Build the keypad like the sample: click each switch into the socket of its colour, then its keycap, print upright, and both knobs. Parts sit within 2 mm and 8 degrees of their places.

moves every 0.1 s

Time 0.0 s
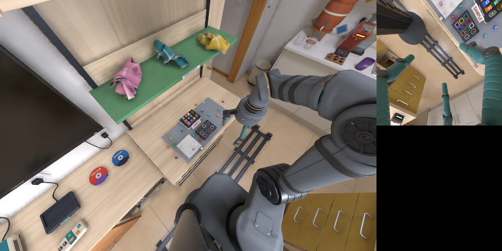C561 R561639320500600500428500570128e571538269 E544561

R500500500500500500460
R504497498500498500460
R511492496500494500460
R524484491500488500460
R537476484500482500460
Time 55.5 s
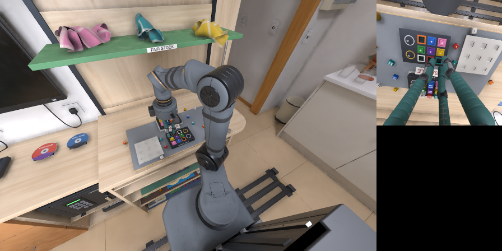C548 R474629355501600500472500404023e520541318 E476548

R430501495500529500500
R430503495500531501500
R430504494500531501500
R432505495501531501500
R436506496501529501500
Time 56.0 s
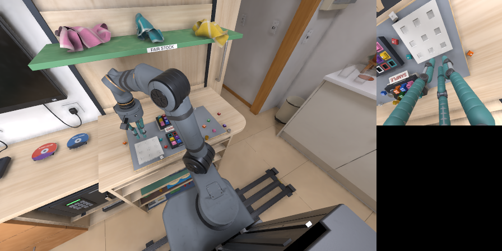C548 R440630353501600499428500431023e489546324 E476548

R441506497501526501500
R452506498501522501500
R463506498501517502500
R476506499501511502500
R487505500500507501500
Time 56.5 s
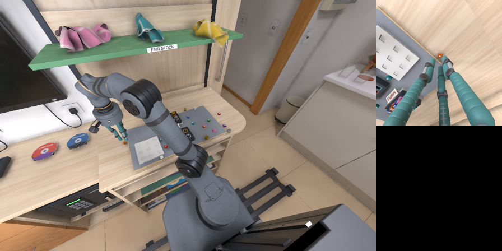C548 R416634352501600500407501463023e468554325 E476548

R494503501
hold
hold
hold
hold
hold
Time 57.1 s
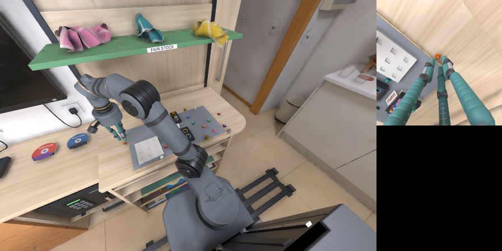C548 R415634352500600500407500464023e466555326 E476548

hold
R500504496500488500489
R500508492500477500500
R501509493500482500500
R501508497500491501500
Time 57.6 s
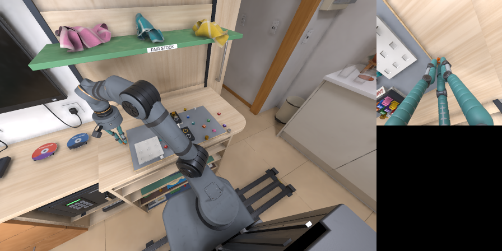C548 R415638349500600500418500443012e467555325 E476548

R500507499
R500505500
R500503500
R500502500
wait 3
R500502500500500499494
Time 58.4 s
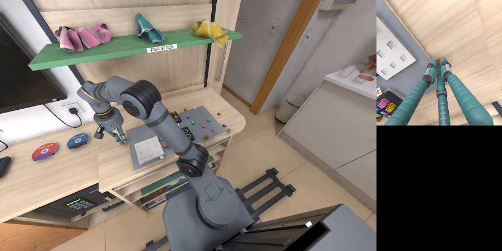C548 R415639349500600500419499442012e467555325 E476548

R500502500500500499494
R500502500500500500494
hold
hold
hold
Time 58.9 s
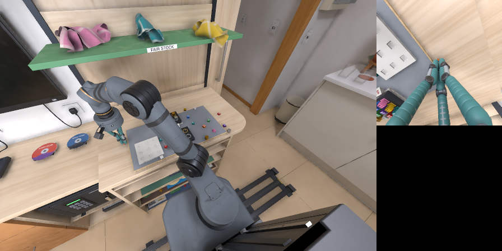C548 R415639349500600500419500442004e467555325 E476548

hold
hold
hold
hold
hold
hold
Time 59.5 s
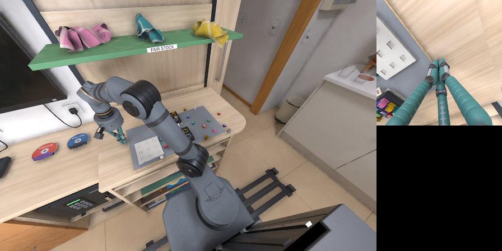C548 R415639349500600500419500442004e467555325 E476548

hold
hold
hold
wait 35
R500498500
R500491500
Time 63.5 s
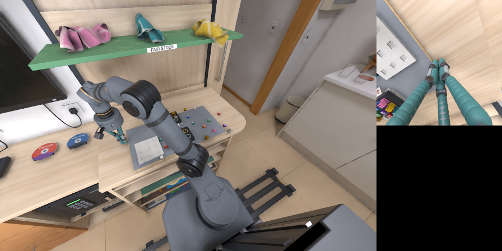C548 R415639349500600500419500442004e467555325 E476548

R505487502
R513489506
R518495509
R517500509
R512503506
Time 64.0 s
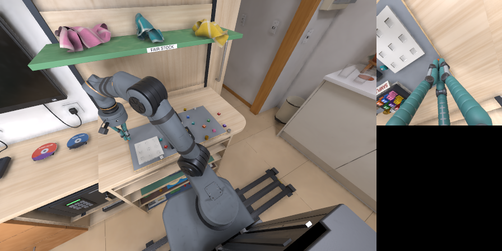C548 R421635352500600500419500442004e473552326 E476548

R505505502
R501505501
R500503500
hold
hold
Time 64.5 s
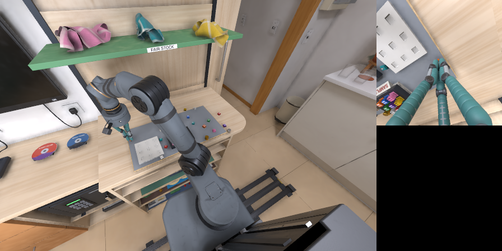C548 R423637353500600500419500442004e474552326 E476548

hold
R500500500500500500509
hold
hold
hold
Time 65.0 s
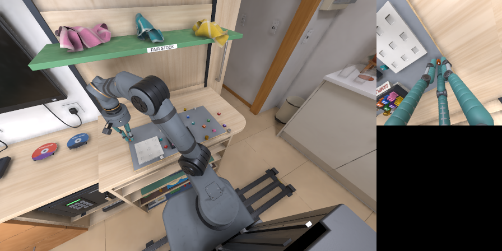C548 R423637353500600500419500442015e474552326 E476548

hold
hold
R500498500
R500493500
R499490503
R498491509
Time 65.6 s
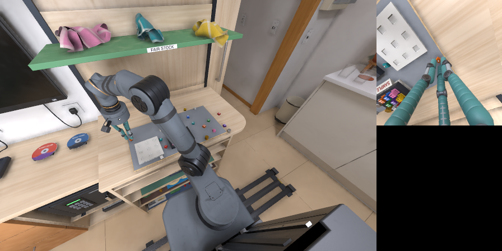C548 R423634353500600500419500442015e474552326 E476548

R498495510
hold
hold
hold
hold
hold
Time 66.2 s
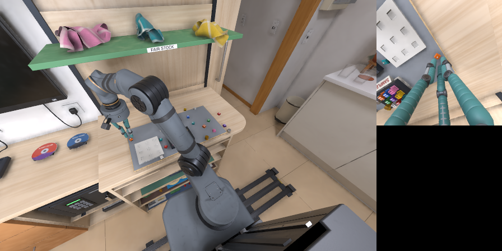C548 R422633356500600500419500442015e473552327 E476548

hold
hold
R500502498500513500514
R501503495500526500500
R501503494500531500500e503499498
R501503495500530500500
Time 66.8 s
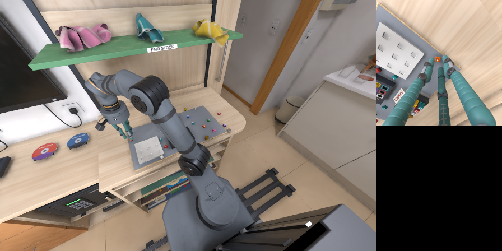C548 R423634354500600500405500469027e474552327 E476548

R502506497500521500500
R501509497500512500500
R500509498500506500500
R500507500
hold
